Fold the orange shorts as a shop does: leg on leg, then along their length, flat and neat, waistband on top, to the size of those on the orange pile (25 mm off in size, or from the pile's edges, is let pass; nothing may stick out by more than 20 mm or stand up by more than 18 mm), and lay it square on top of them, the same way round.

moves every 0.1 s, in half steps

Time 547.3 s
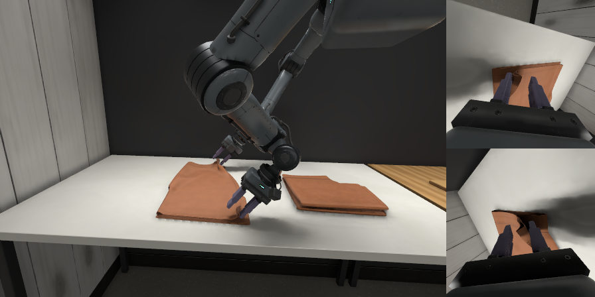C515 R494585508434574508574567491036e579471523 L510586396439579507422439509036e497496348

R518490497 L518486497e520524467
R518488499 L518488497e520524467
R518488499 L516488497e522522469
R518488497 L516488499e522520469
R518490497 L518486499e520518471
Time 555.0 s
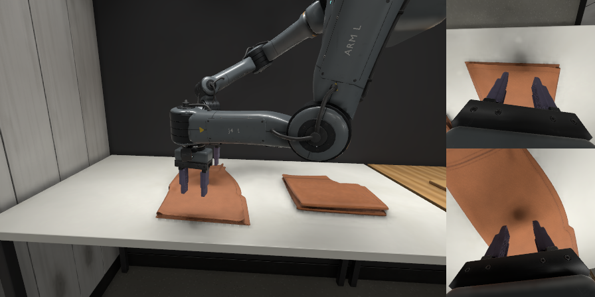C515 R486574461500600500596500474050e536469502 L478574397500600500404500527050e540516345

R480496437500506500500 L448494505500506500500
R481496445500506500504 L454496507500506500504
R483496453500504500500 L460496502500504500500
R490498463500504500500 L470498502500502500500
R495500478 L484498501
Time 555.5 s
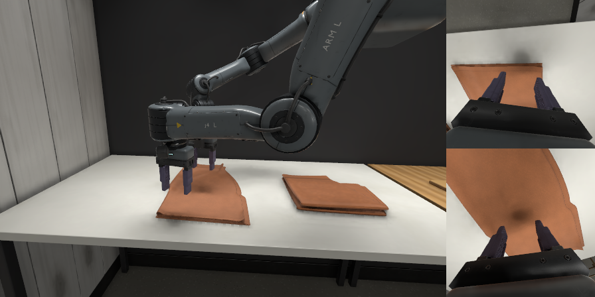C515 R482573446500600500595500469060e529472493 L466573398500600500405500531060e529513348

hold
hold
hold
hold
B500503496
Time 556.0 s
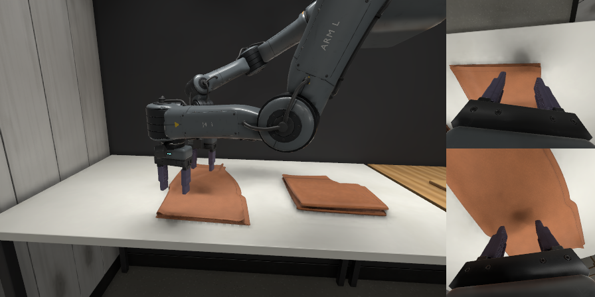C515 R482573446500600500595500468060e529472492 L466573398500600500405500531060e529513348

B501507490
B502512482
L498500500 B503517474
B503521467
B504526461
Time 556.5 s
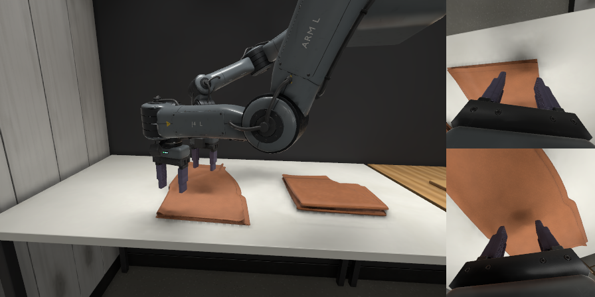C515 R483573447500600500591500460060e534472489 L463573401500600500408500540060e522513346

B505530454
B506534448
B507537442
B507541437
B508544433
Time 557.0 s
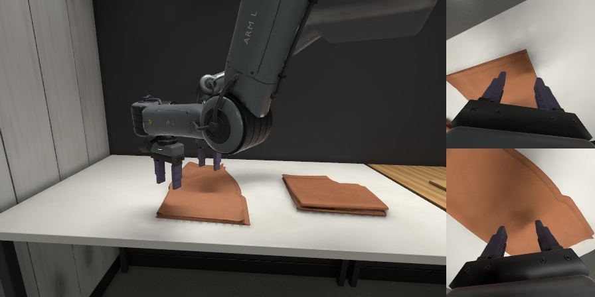C515 R488573449500600500580500441060e546472480 L458573409500600500419500559060e505513342

B509546429
B510548425
B510550422
B510551420
B510552419
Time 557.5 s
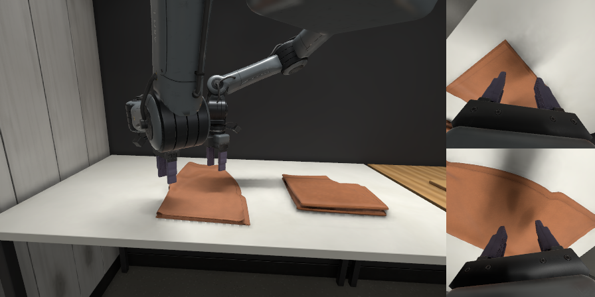C515 R495573450500600500560500420060e559472463 L455573420500600500440500580060e480513343

B511553419
B511553419
B511553419
B510552420
B510550422
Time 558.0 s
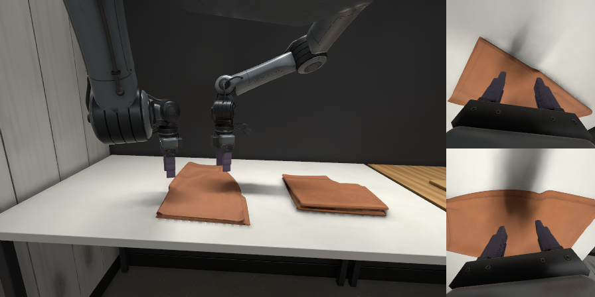C515 R501573449500600500532500405060e567472441 L454573433500600500467500595060e454513351

B510548424
B509546428
B508544433
B507541437
B507538442
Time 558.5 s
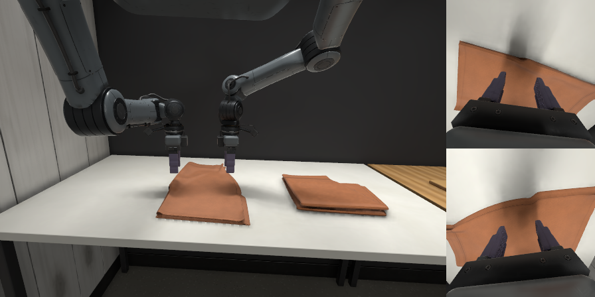C515 R507573446500600500506500400060e568472422 L457573443500600500493500600060e435513365

B506534447
B505530453
B504526460
B504522467
B503518473
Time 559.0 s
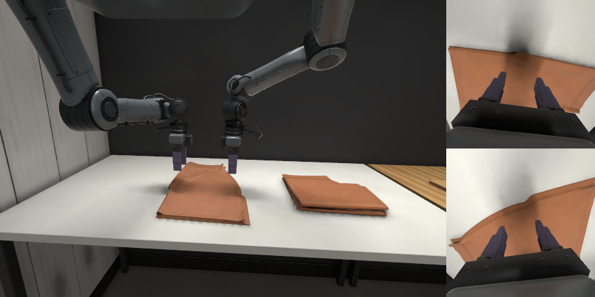C515 R510573444500600500490500401060e566472409 L460573449500600500509500600060e426513376

B502513480
B501507488
hold
hold
hold
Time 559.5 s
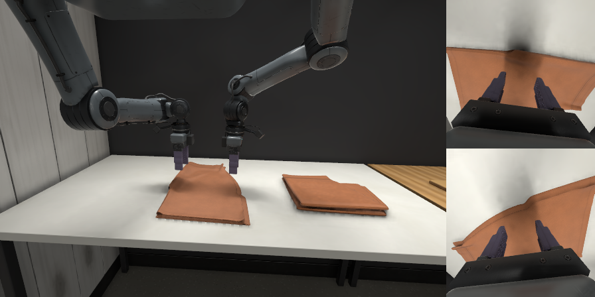C515 R511573444500600500487500401060e565472406 L461573450500600500512500599060e424513379

hold
R498510500 L498510500
R498522500 L496522500
R494532498 L492530498
R492536498 L492536496
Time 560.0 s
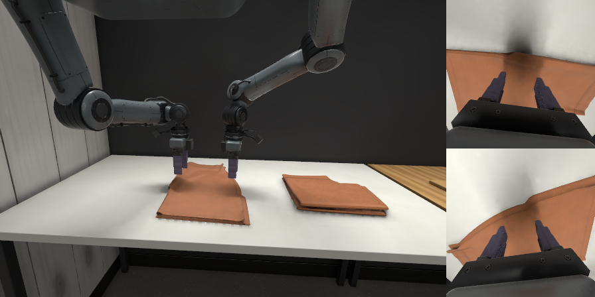C515 R510578444500600500487500401060e563474406 L460578450500600500512500599060e419513380

R494540498500498500500 L490538499
R494540500 L490540499
R494538500 L492540498
R494536500 L492538496500498500500
R496532500500498500500 L494532498
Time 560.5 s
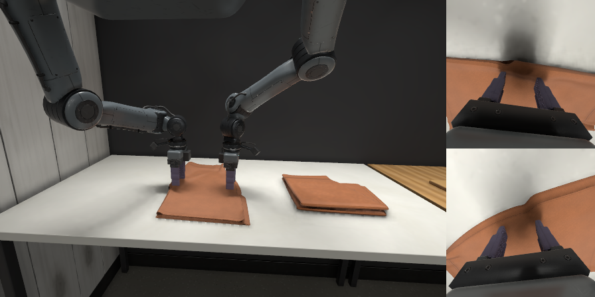C515 R508588444500600500488500401060e558479405 L458589449500600499511501599060e411512384

R496526500 L494524500
R498520502 L496520500
R500516500 L500516500
R502514498 L500514500
R500510500 L500510500
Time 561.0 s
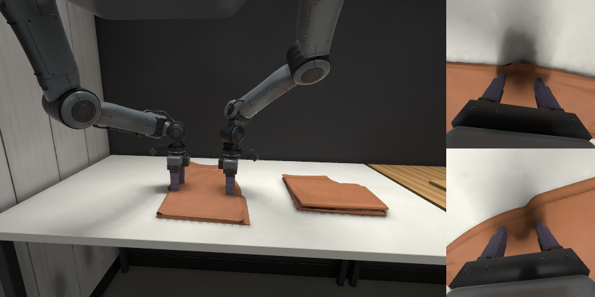C515 R508593444500600500489500401060e554481404 L457594450500600500511500599060e409512386

R498508500 L500508498
R500506500 L500506500
R500504500
L500504498
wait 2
R500504500500500500493 L500504498500500500493
R500506500
L500506498
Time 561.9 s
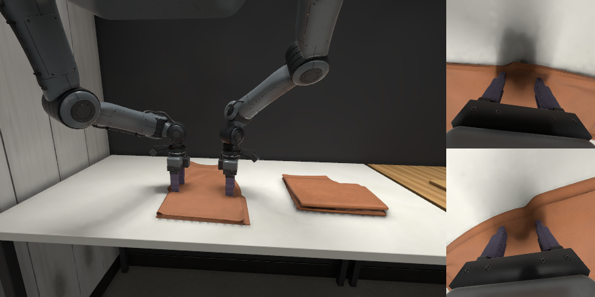C515 R508594444500600500489500401060e554482404 L457594450500600500511500599060e409511386

R500506498500500500504 L500506498500500500504
hold
hold
hold
hold
hold
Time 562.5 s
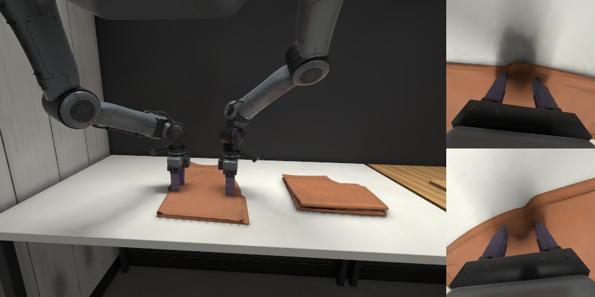C515 R508594444500600500489500401055e554482404 L457594450500600500511500599054e409511386

R500506498
R500506498500500500505 L500506496500500500496
hold
hold
hold
hold
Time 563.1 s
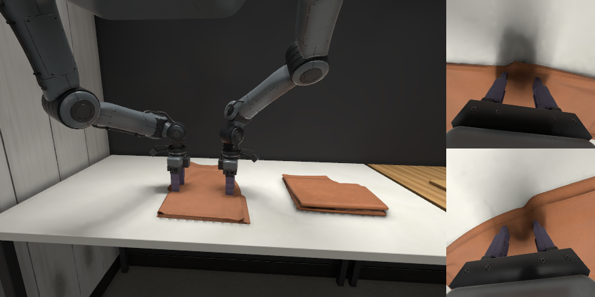C515 R508594444500600500489500401050e554482404 L457594450500600500511500599051e408511386

hold
R500506496500500500506 L498506496500500500496
hold
hold
hold
R500508496500500500506 L498506496498500500495
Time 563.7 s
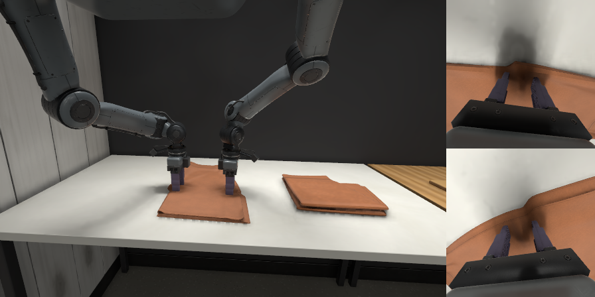C515 R508594444500600500489500401047e554482404 L457594450500600501511499599047e408511386

hold
hold
hold
R500506496500500500505 L500506496500500500496
hold
